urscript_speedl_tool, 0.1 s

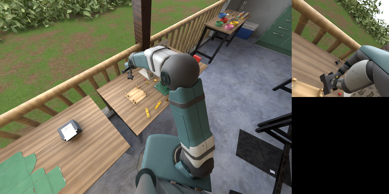R -124 567 578, 0 100 1, -48 -1 88, 0, tips 16 38 124, 16 56 126, 6 45 62. Base. Head 12 57. Camera 1628, 0 84 54, 100 0 0

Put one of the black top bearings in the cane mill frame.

speedl(in_tool([-0.231, 0.018, -0.008, -0.02, -0.01, 0.34]), a=5)
rq_move(255)
set_thumb([0.000, 0.000, 0.000])
set_index([0.000, 0.000, 0.000])
set_middle([0.000, 0.000, 0.000])
set_base([0.000, 0.000, 0.00])
set_head([0.00, 0.00])
